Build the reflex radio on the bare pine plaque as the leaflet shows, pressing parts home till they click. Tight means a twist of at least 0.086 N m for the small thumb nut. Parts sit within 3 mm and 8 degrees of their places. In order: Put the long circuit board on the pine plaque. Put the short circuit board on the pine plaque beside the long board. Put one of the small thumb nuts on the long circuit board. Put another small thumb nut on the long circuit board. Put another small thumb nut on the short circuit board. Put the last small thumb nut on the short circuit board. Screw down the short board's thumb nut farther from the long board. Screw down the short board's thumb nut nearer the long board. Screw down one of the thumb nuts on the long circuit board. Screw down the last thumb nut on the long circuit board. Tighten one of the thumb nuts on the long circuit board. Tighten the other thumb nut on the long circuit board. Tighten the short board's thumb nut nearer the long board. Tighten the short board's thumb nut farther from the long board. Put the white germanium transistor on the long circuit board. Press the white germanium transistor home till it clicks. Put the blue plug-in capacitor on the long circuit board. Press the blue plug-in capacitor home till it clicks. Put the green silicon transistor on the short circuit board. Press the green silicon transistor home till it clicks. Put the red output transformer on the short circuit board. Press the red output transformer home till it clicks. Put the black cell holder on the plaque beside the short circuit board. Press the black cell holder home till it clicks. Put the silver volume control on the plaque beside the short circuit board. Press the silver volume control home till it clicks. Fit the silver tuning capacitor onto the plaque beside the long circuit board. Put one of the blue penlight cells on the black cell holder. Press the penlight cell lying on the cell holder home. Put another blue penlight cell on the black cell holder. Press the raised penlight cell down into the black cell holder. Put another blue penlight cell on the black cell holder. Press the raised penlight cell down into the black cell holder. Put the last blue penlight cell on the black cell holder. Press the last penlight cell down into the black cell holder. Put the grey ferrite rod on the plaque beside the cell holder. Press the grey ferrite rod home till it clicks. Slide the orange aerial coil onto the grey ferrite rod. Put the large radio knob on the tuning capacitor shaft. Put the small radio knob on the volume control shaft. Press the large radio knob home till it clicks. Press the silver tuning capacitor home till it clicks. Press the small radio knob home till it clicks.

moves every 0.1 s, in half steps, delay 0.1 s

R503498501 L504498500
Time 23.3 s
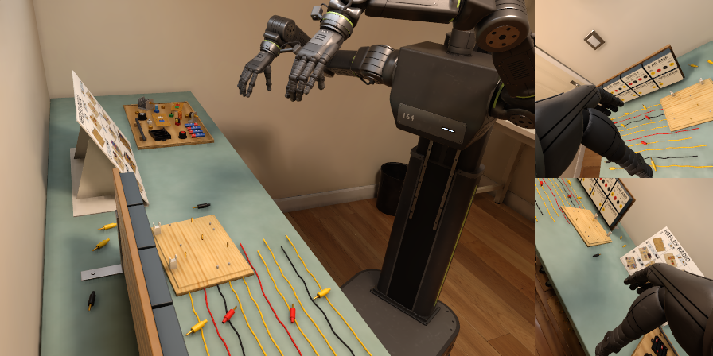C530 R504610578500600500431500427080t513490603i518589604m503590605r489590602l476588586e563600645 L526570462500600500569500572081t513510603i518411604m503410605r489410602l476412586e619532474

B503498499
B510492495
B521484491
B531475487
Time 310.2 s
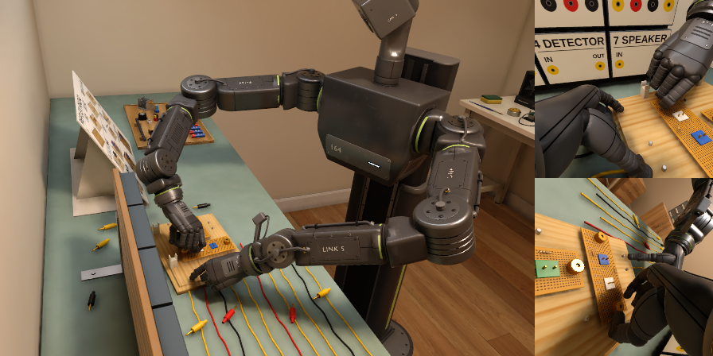C530 R467667449489597477590500456012t514522591i514557592m505536562r492534555l482533550e464604536 L483667434469576556588501547057t513511603i513419606m505464562r491467556l482467551e586609403

hold
Li497505500
hold
Li497504500
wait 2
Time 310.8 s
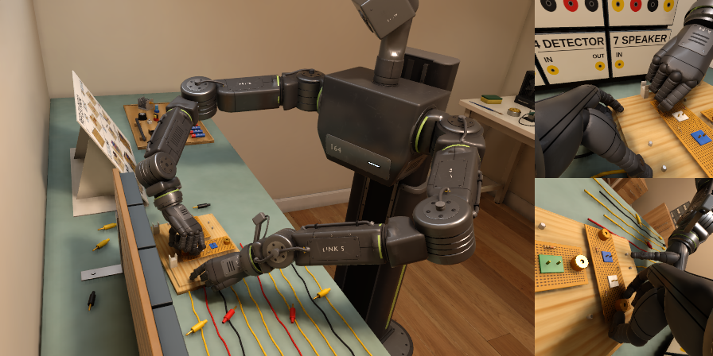C530 R467667449488597477590500456012t514522591i514557592m505536562r492534555l482533550e464604536 L483667434469576557588501547057t513511603i513419606m505464562r491467556l482467551e586609403

hold
Li498505501
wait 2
Ri500499500
R502500499t501505500i501495500
R502502499
Ri500495500
R502502499500504500500i500495500 Li497504500
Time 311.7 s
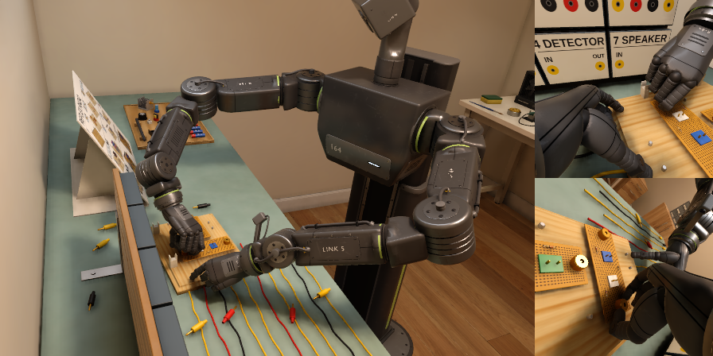C530 R467668449489597477590500456005t515526591i515552592m505536562r492534555l482533550e464604536 L483667434469576556588501547057t513511603i513419606m505464562r491467556l482467551e586609403

R502500499500524500500t500502498i501495498
R502502499500546500500t501513492i503485491m500500498r500500498l500500499 Li497503500
R500502500500564500500t503523484i505478482m500500497l500500498e494468525
R501500502500572500500t504525483i506476480r500500497
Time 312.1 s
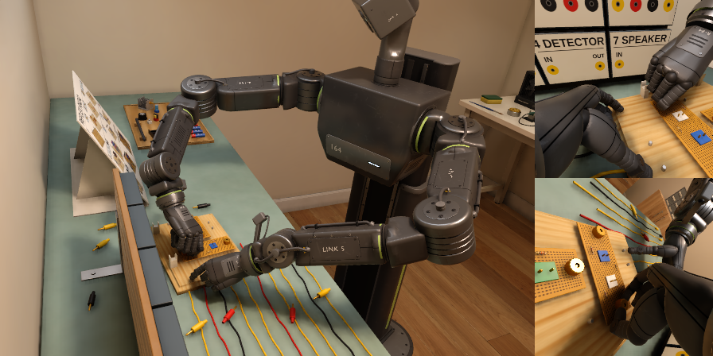C530 R467668448485597479583500444004t515527590i516551591m505537561r492534554l482533549e464604538 L483667435469576557588501547057t513511603i513419606m505464562r491467556l482467551e586609403

R501500502500576500500t504527482i505475480m500500497l501500498
R501500502500576500500m500500497r500500498l501500498
R501500502500576500500i506474479r500500498e504438489
R503502501499574498500m500500497r500500498l500500498e503466492
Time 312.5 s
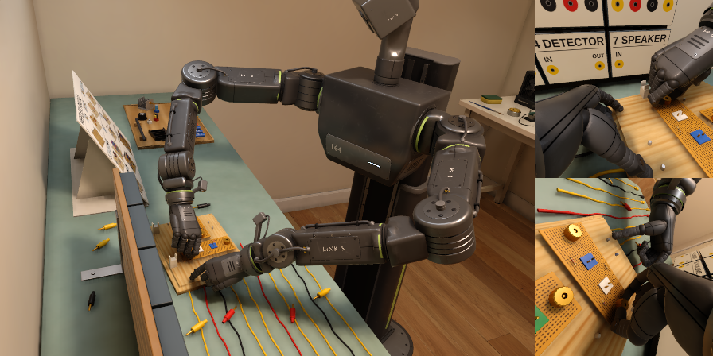C530 R466668449478597487553501415003t514528590i515551592m505537558r492534552l483533547e463595540 L484667435469576557588501547057t513511603i513418606m505464562r491467556l482467551e586609403

R503502501497576499500
R503502501497576499500i506474478m500500498r500500498l500500498
R502502499498578501500t505525481m500500498r500500498
R502502499498574501500 Li498504500
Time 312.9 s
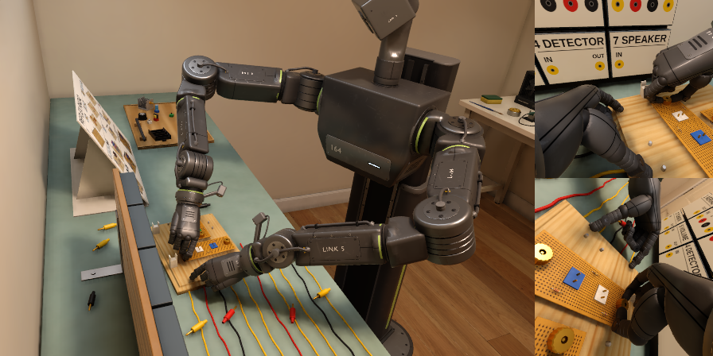C530 R466668449475597497516501401003t514528590i515552592m505537555r492533550l482533545e464592540 L483667435469576557588501547057t513511603i513419606m505464562r491467556l482467551e586609403

R502500499498556501500
Rm500501499r500501499l500501499
Li498504501
hold
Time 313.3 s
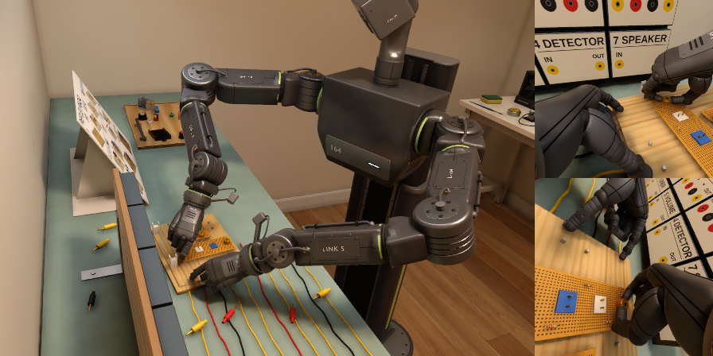C530 R466668450475597503487500401003t514528590i515551592m505537553r492534548l482534543e464596539 L483667435469576556588501547057t513511603i513419605m505464562r491467556l482467551e586609403

R500500500501502502500 Li498505501
hold
Rr500501499l500501499
Li498504500
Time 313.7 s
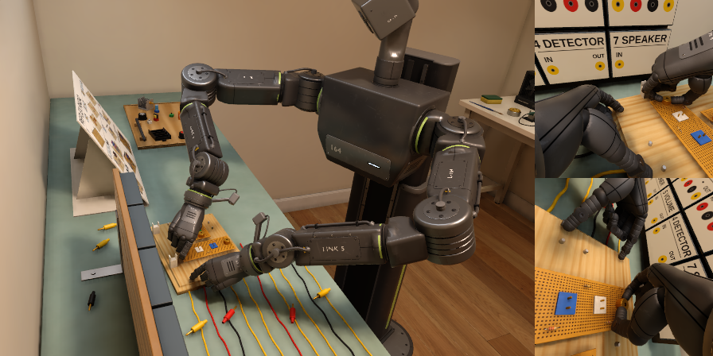C530 R466668450475597503486500401003t514528590i515551592m505538553r492534548l482534543e464596539 L483667434469576556588501547057t513511603i513419606m505464562r491467556l482467551e586609403

hold
Rt504520487i505478485
Rt501508496i501491496
Rt500499500i500501500
hold
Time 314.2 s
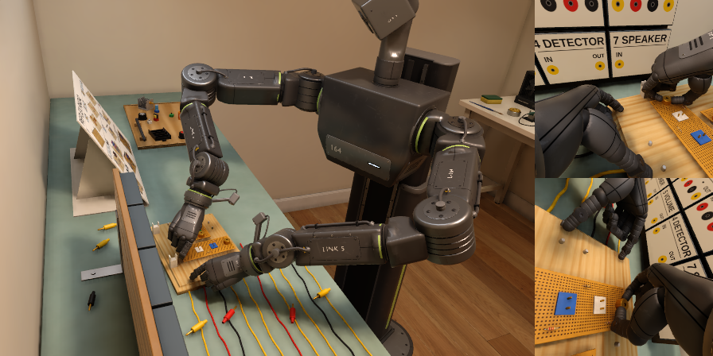C530 R466668449474597504486500401005t515527590i515552592m505538553r492535547l482535542e464597539 L483667435469576557588501547057t513511603i513419605m505464562r491467556l482467551e586609403

Rt499498500i500503500
Rt500498500i500503500 Li498505501
Rt500495500i500505500m500500501r500500501l500499501
Ri500503500m500499505r500500503l500499503
R503500501t500497500i499502500m500500505r500499506l500498505
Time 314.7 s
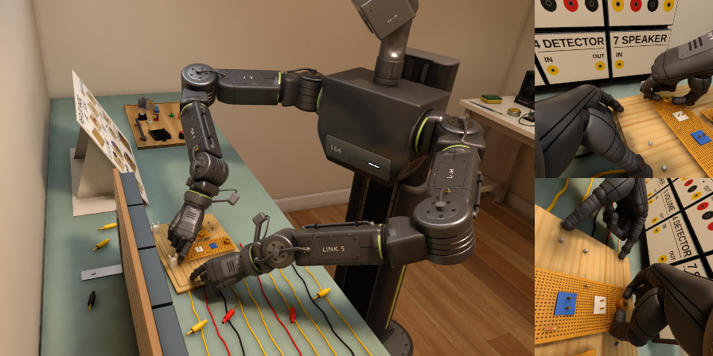C530 R466668449474597504486500401010t514524590i515556592m505538553r492535547l482535543e464597539 L483667434469576557588501547057t513511603i513419606m505464562r491467556l482467551e586609403

Rm500500505l500499504
R503500501500498500500t500501500m500500505l500500502
R502500499501484497500r500500503l501500503
R502500499502464495500 Li498504500
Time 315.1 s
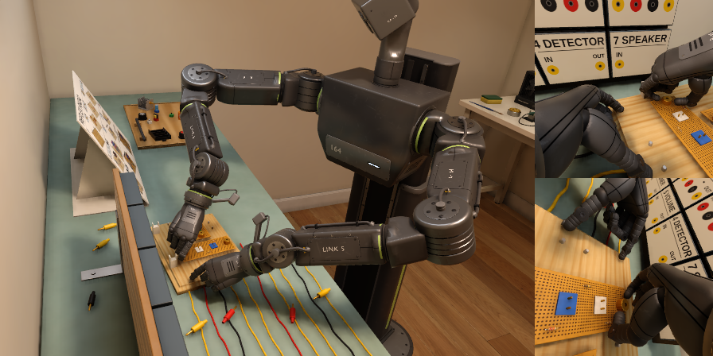C530 R466668449474597503487500401012t514522590i514557592m505537560r492534553l482534547e464597539 L483667434469576557588501547057t513511603i513419606m505464562r491467556l482467551e586609403

R501500502503442492500m500500501
R501498502503426492500m500500501 Li498503500
R500498500499418494500e500490504
R497496499498414496500
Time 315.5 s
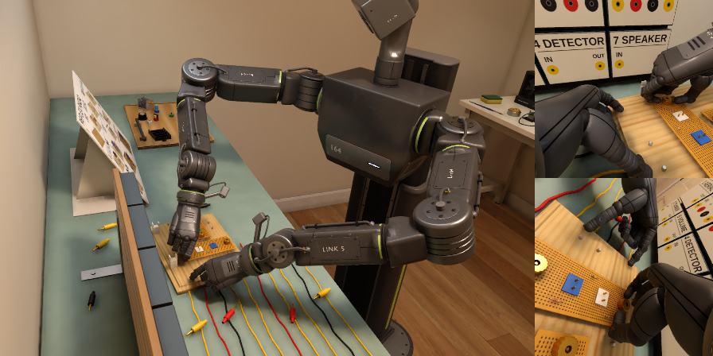C530 R467668450478598499517503402011t514523590i514557591m505537562r492534555l482533550e464593540 L483667435469576557588501547057t513511603i513419606m505464562r491467556l482467551e586609403

R496496497495410498500 Li498504501
R501496497493408499500
R504496498491408500500 Li498505501
R504496500492410502500 Li498504500
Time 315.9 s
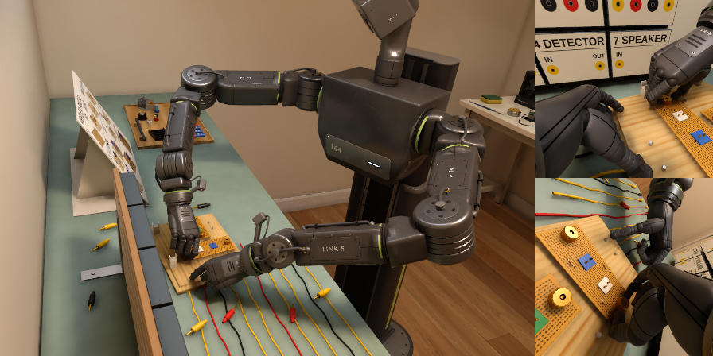C530 R466668449482598488560501420011t514523590i514557592m505537562r492534555l482533550e463598541 L484667434469576556588501547057t513511603i513419606m505464562r491467556l482467551e586609403

R504496500493422504500i500499500
R504496500493438504500 Li498503500
R503498501495460503500
R503498501
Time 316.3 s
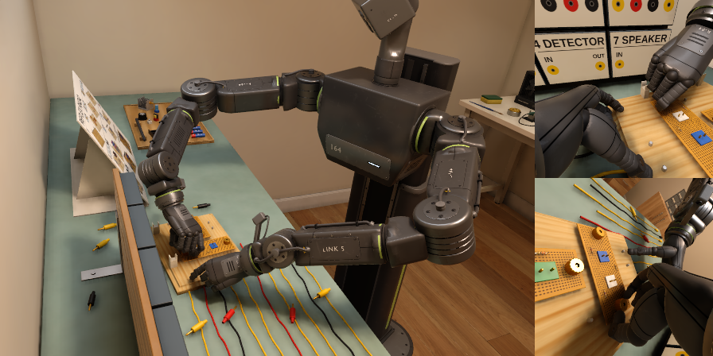C530 R466667449488597478587500451011t514523590i514556592m505537562r492534555l482533550e464606538 L483667434469576556588501547057t513511603i513419606m505464562r491467556l482467551e586609403

Li497503500
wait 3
Li498504501
hold
Li498505501
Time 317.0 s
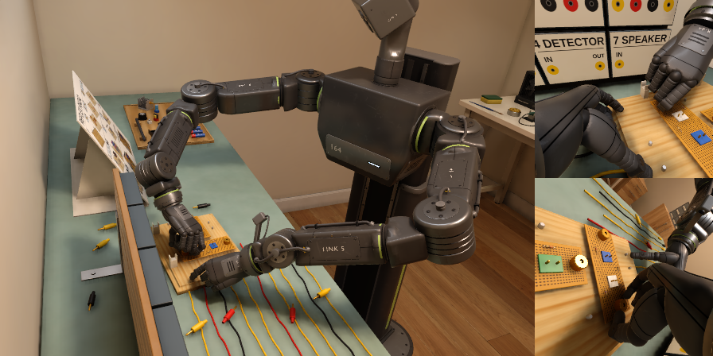C530 R467667449489597476590500456011t514523590i514556592m505537562r492534555l482533550e464607537 L483667435469576557588501547057t513511603i513419606m505464562r491467556l482467551e586609403

hold
Li497504500
Li497503500
Rt501504500i501495500
R500502500503500501500
Rt500504500i501495500 Li497502500
Ri500497500
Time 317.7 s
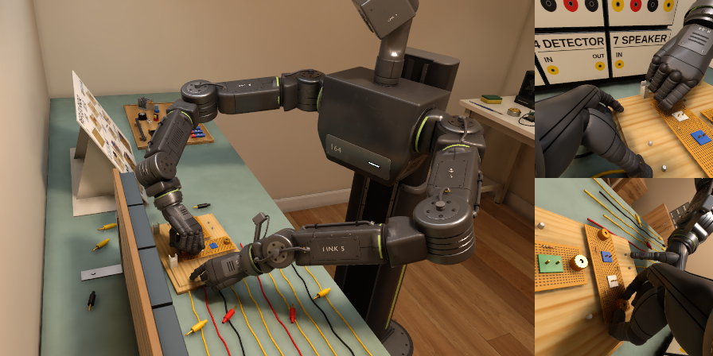C530 R467667449489597477590500456007t515525590i515553592m505537562r492534555l482533550e464607537 L483667435469576556588501547057t513511603i513419606m505464562r491467556l482467551e586609403

R502502499500510500500t500501499i501496498
R500502500500532500500t501512493i503485491m500500498r499500499l500500499e496488515
R500502500500554500500t503522486i505478483m500500497r499500497l500500498
R500500500501570502500t504525482i506476480
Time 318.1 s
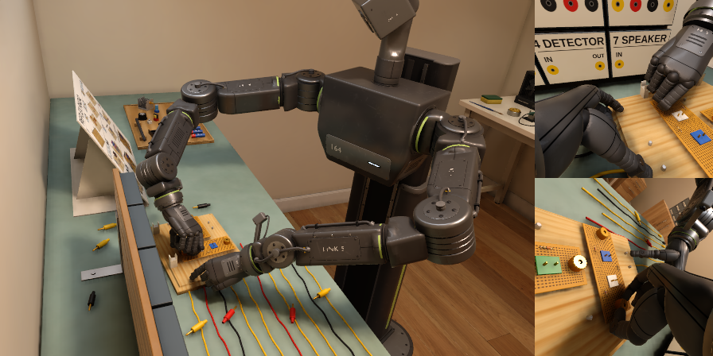C530 R467668448487597478588500452004t515527590i515551591m505537562r492534555l482533549e464606537 L484667435469576557588501547057t513511603i513419606m505464562r491467556l482467551e586609403

R501500502500576500500t504526482i506475480m500500497l500500498e494456525 Li498502500
R500500500500576500500m500500497r500500498l500500498
R501502502497576499500r500500498
R501502502497576499500i506474479m500500497r500500498l501501498
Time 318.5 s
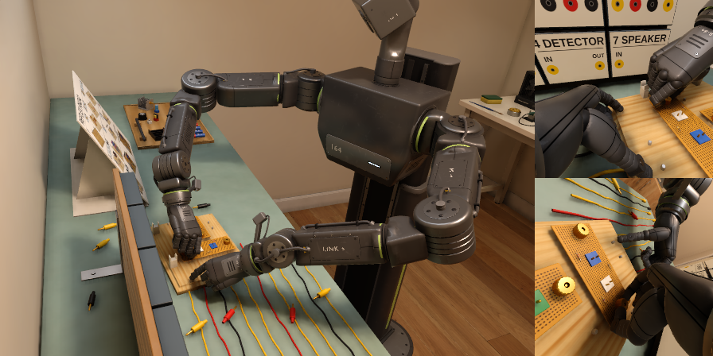C530 R466668449479597487559502419003t515528590i515551591m505537558r491534552l482533547e463597541 L484667435469576557588501547057t513511603i513418605m505464562r491467556l482467551e586609403

R503502501499576498500
R503502501499576498500t504525481m500500498r500501498l500501498
R503502501500576500500m500500498r500501498
R502502499498578501500e500524487
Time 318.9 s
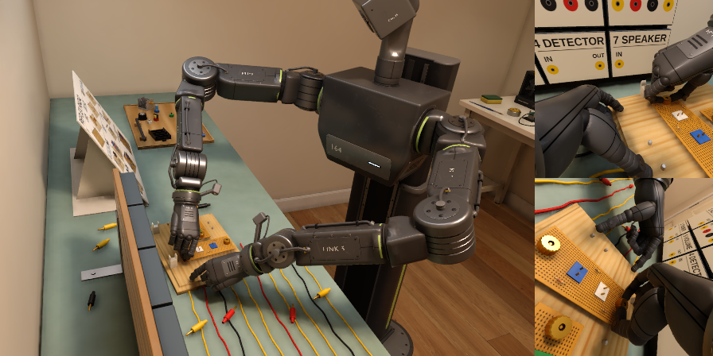C530 R466668449476597495526502404003t514528590i515551591m505537555r491534550l482534545e464593540 L484667435469576557588501547057t513511603i513418606m505464562r491467556l482467551e586609403

R502502499498568501500
R500502500498546501500m500501499r500501499l500501499
hold
R500502500 Li497503500
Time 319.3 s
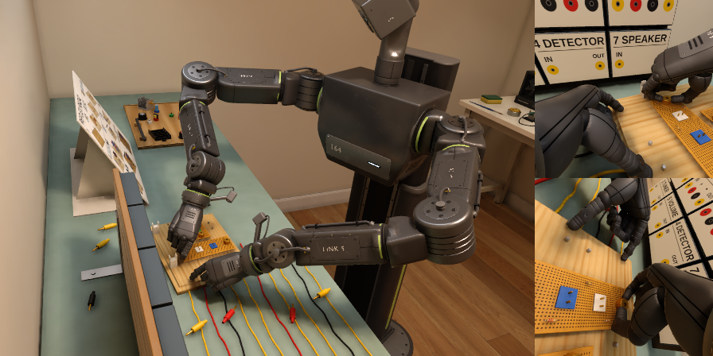C530 R466668450475597503489501401003t514528590i515551592m505537553r492535548l482535544e464596539 L484667435469576557588501547057t513511603i513418606m505464562r491467556l482467551e586609403

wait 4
Rt503517490i503482489
Rt500503499i500496499 Li498504501
Rt500499500i500501500
Rt500498500i500502500
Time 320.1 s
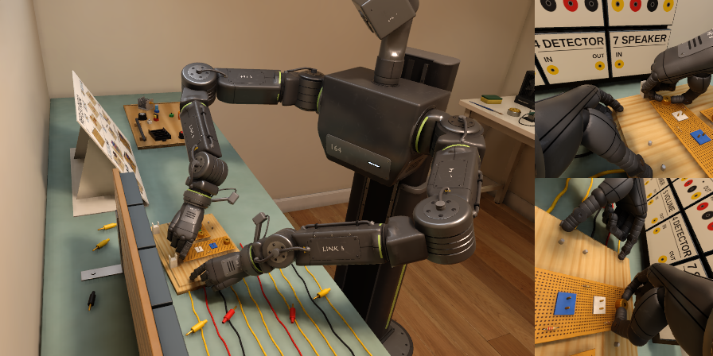C530 R466668449475597504486500401004t514528590i515551592m505538553r492536548l481536543e464596539 L484667435469576557588501547057t513511603i513418606m505464562r491467556l482467551e586609403

Rt500498500i500503500 Li498504500
Rt500498500i499503500
Rt500495500i499505500m500499503r500500501l500499502 Li498503500
Rt501496500i499505500m500499506
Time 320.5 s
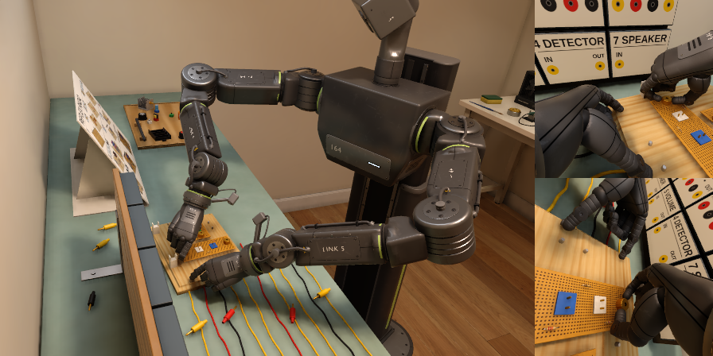C530 R466668449475597504486501401009t514524590i515555591m505538554r492536548l481535543e464596538 L483667434469576557588501547057t513511603i513419606m505464562r491467556l482467551e586609403

Rt500498500i499504500m500499506r500499505l501498504
Ri499503500m500500505r500500504l500499502
R502498499500496500500t500501500m500500504r500499503l501498503
R503498501500482500500i500501500r500500502l500499503
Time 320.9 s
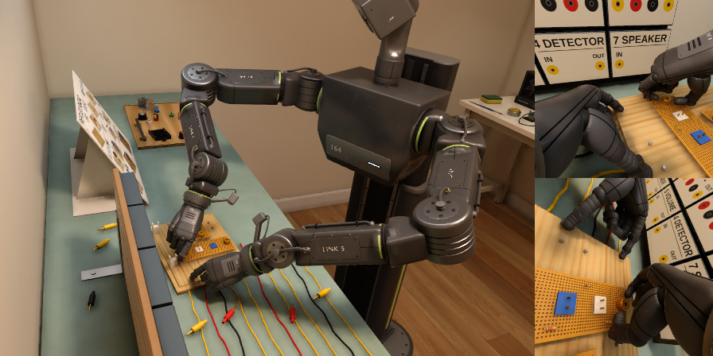C530 R466668449475597504487501401013t514522590i514559591m506536560r492535552l482533547e464596538 L484667435469576557588501547057t513511603i513419606m505464562r491467556l482467551e586609403

R501498502499466498500i500499500l501499502 Li498504500
R501498502501448497500i500497500m500500502r500500502
R501498502500434496500m500500501l500500501
R500496500499428498500l500500501e501480502
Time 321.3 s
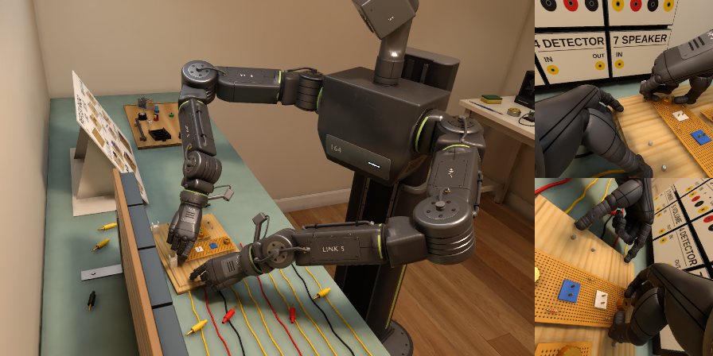C530 R466668450476597500505502400012t514523590i514558591m506536563r492535554l482532549e464595540 L483667434469576557588501547057t513511603i513419605m505464562r491467556l482467551e586609403

R499494498497426499500r500499501 Li498505501
R499494498496428502500 Li498506501
R501494497495432503500
R504496498495440503500
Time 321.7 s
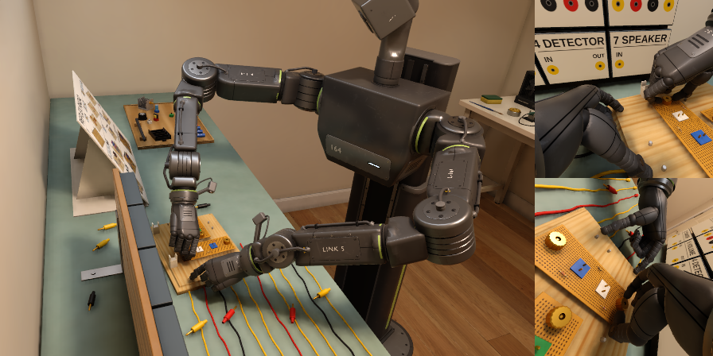C530 R466668449478597491543501410011t514523590i514557591m506536563r492534555l482532550e464593541 L483667434469576557588501547057t513511603i513419606m505464562r491467556l482467551e586609403

R504496500496454502500
hold
R503498501498486501500
hold
